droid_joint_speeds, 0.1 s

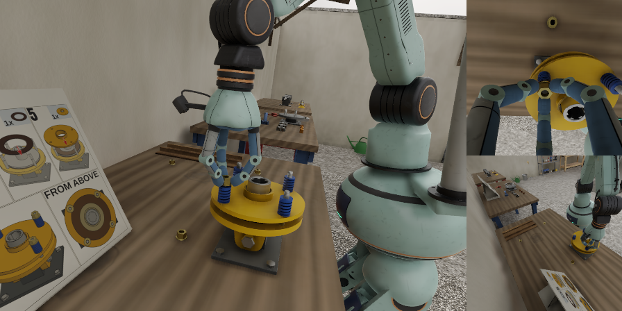R joints -47 26 99 -7 50 170, 332 368 973, -1 0 -100, -48 -88 1, 17, tips 0 -17 145, 14 8 146, -14 8 146. Torso joints 279. Base. Camera 230 812 1145, 20 -94 -28, -97 -24 11

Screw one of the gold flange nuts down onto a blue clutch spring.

[0.00, 0.00, 0.00, -0.01, 0.00, -0.16, 0.86, 0.000, 0.000, 0.000, -0.003, 0.011, 0.002, 0.000, 0.000, 0.000, 0.000, 0.000, 0.000, 0.00]
